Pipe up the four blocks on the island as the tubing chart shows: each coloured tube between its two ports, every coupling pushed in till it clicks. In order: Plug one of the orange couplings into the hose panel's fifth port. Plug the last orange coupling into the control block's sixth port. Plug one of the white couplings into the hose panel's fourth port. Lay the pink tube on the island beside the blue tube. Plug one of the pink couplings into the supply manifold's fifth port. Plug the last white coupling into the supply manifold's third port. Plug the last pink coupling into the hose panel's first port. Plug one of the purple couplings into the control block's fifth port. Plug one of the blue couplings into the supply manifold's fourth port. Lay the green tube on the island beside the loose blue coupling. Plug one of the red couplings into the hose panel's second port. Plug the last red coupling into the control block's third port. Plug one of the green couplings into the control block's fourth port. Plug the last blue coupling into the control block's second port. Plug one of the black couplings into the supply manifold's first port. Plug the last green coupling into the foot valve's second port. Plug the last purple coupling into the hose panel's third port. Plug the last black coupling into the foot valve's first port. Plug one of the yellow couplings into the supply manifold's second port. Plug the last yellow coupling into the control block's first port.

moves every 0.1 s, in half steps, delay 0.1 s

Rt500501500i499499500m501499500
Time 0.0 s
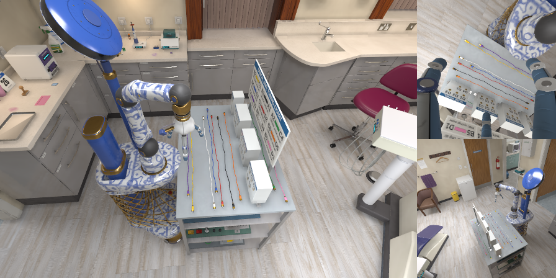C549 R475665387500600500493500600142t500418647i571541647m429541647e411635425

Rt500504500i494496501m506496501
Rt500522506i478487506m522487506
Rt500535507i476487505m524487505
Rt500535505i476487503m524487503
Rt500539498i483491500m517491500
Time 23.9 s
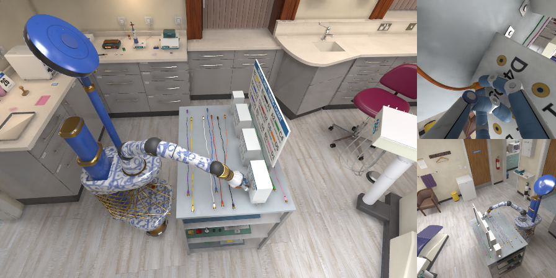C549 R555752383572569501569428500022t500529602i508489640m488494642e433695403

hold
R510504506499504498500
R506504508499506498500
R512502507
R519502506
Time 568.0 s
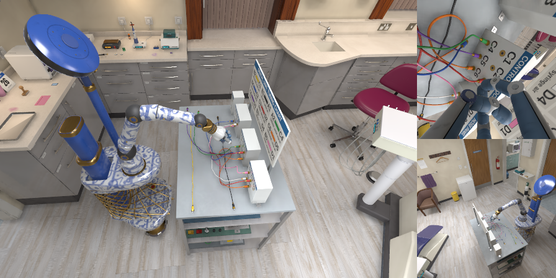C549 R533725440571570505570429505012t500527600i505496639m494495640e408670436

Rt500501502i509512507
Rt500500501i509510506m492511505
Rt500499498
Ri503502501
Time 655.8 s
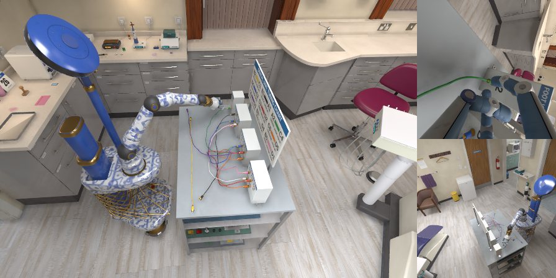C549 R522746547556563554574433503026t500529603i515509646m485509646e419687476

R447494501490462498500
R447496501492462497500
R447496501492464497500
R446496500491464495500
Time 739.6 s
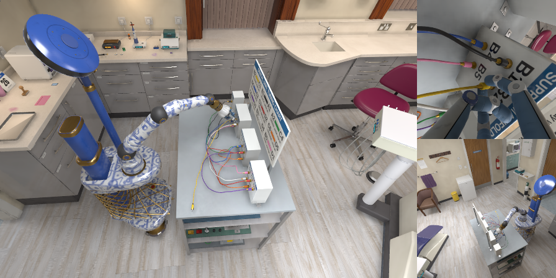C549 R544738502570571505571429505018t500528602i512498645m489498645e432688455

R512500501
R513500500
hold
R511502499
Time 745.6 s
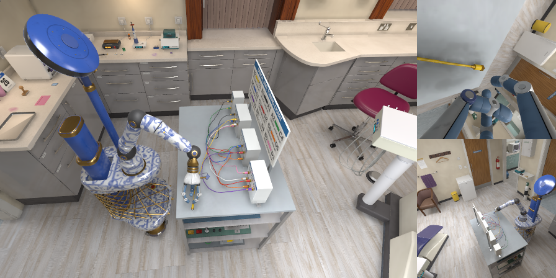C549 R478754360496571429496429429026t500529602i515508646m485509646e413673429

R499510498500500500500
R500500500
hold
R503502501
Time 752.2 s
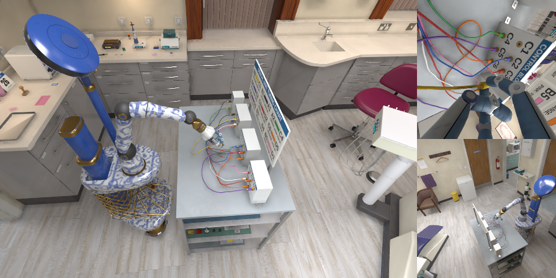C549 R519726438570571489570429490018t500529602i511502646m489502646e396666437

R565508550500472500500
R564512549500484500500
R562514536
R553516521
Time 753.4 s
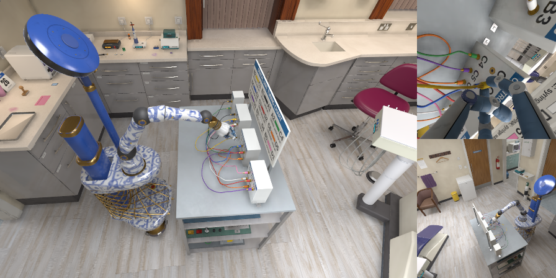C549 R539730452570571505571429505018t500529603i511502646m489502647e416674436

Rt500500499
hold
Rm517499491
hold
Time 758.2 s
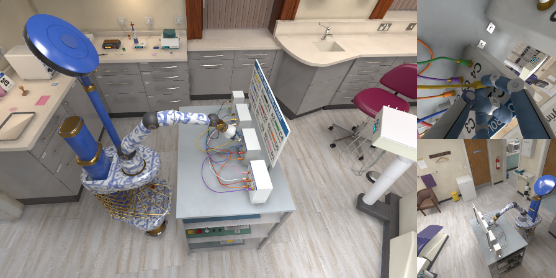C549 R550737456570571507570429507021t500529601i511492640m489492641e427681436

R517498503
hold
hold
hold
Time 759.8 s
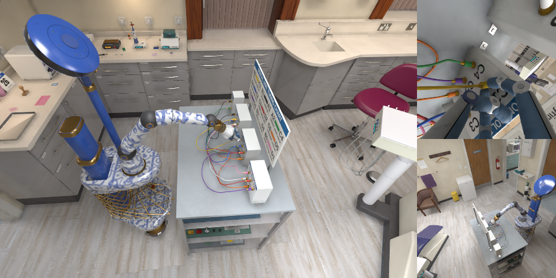C549 R547737456571570506570428506022t500529601i513505642m486504643e424679436

Rt500500501i504503502m497503502
Ri498502503m503502503
Ri495500503m505501503
Ri496500502m505500501
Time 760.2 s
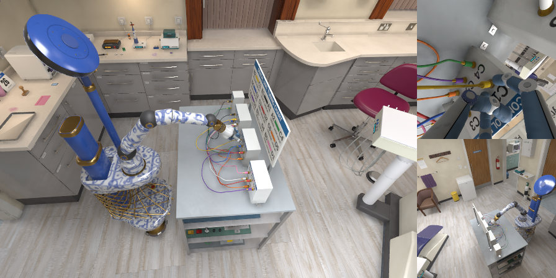C549 R547737456571570506570428506030t500529602i518509645m482508646e424679436

hold
Ri499500501
hold
hold
R484478499
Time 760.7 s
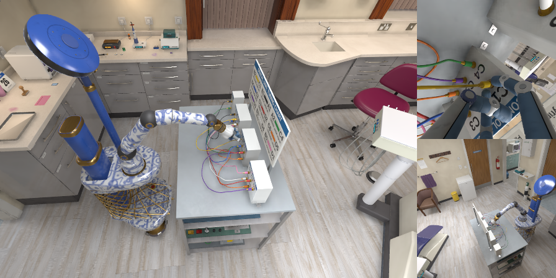C549 R547737456571570506570428506027t500529602i516508646m485508646e424679436

R463458498
R438446497
R420450497501500502500
R408452494
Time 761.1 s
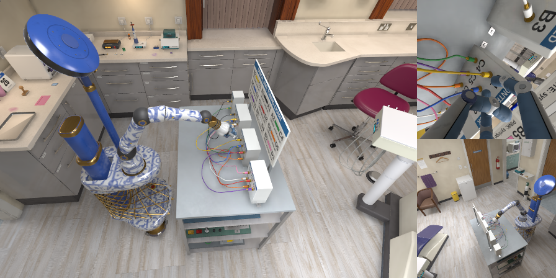C549 R538729455572570506569428506027t500529602i515508646m485508646e416674436

R401454493
R399454494
R399454494
R400454496
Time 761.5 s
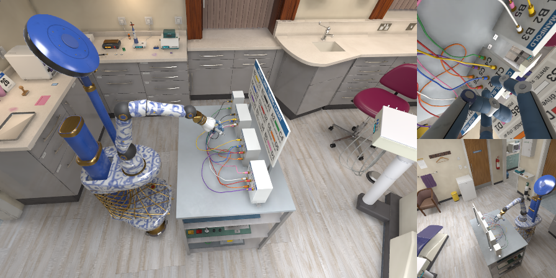C549 R516719453572569507569428506027t500529602i515508646m485508646e395666436

R400454496
R399454494
R401456493
R403456494500500504500
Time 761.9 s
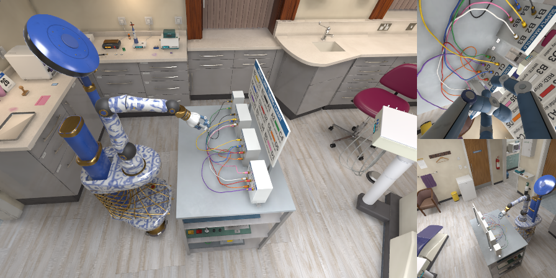C549 R495710452572569506569428506027t500529602i515508646m485508646e372663440

R406456495
R422464496
R440474496
R468486498
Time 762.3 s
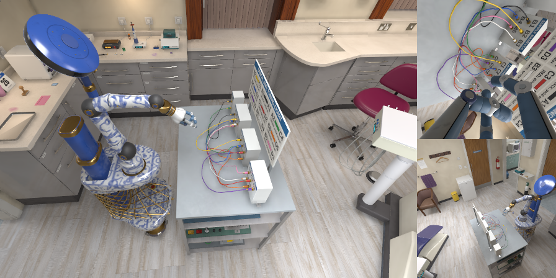C549 R476701451571570506570429506026t500529602i515508646m485508646e351667443

R488494499
hold
hold
hold
hold
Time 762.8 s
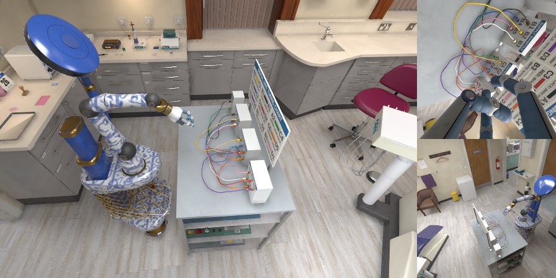C549 R474700451570571506570429506027t500529602i515508646m485508646e350667443

hold
hold
hold
hold
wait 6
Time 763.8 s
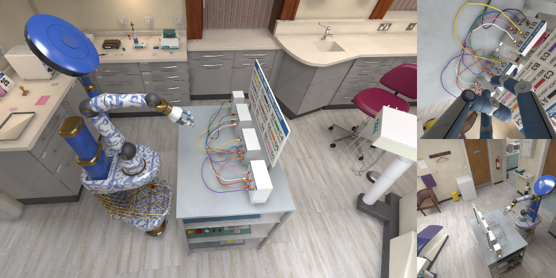C549 R474700451570571506570429506026t500529602i515508646m485508646e350667443

hold
hold
hold
hold
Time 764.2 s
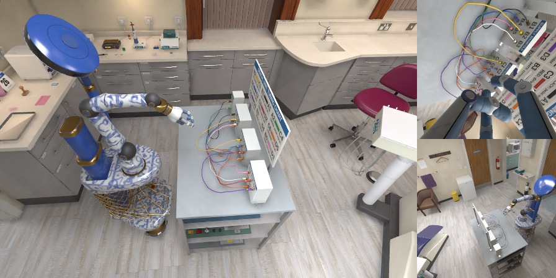C549 R474700451570571506570429506026t500529602i515508646m485508646e350667443

done
